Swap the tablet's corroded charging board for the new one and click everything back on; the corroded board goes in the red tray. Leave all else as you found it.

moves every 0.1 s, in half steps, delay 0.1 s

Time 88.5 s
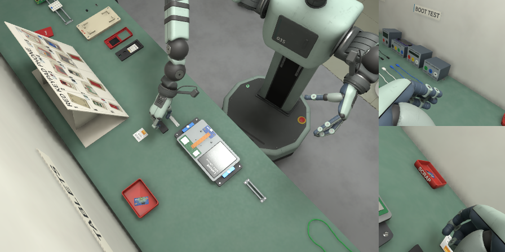C567 R471753363501599484436488424019t513517591i514562591m505537563r492534555e488674452 L577687340413549494486488598080t513510603i518411604m503411605r489410602e674669354

R489524505512534492500
R495530503507520496500
R499532503504508499500e497522481
R499520503
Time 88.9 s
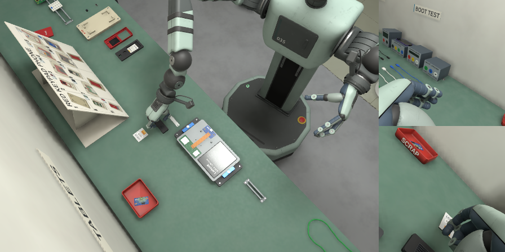C567 R469758364505600493420500441019t513517591i514562591m505537563r492534555e491675443 L577687339413549494486488598080t513510603i518411604m503411605r489410602e674669354

hold
hold
hold
R502498503500496500500
R505500504497486499500
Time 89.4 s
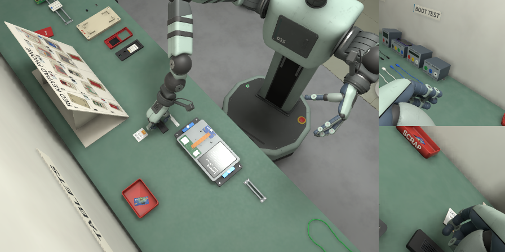C567 R469761364504600494419500441019t513517591i514562591m505537563r492534555e490677442 L577687340413549494487488598080t513510603i518411604m503411605r489410602e674669354

R506504506497482499500
R503506505
R501506502
R501508502
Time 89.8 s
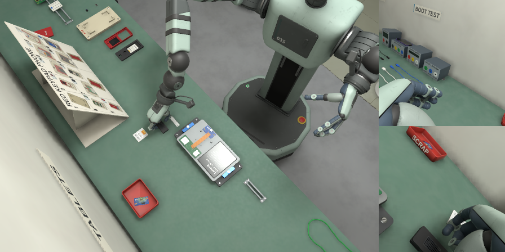C567 R469762365505600493425499434019t513517591i514562591m505537563r492534555e488677445 L577687340413549494487488598080t513510603i518411604m503411605r489410602e674669354

R501508502
R501508502
R501506502
hold
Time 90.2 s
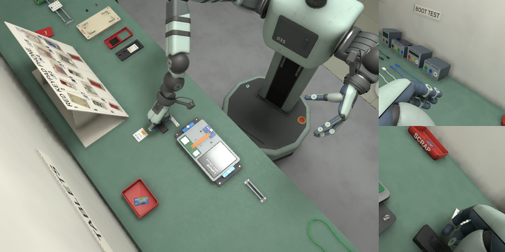C567 R469764365505600493425499434019t513517591i514562591m505537563r492534555e488678444 L577687340413549494486488598080t513510603i518411604m503411605r489410602e674669354

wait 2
Rt501504500i501497501
Rt501505500i501495501
hold
Ri500495500
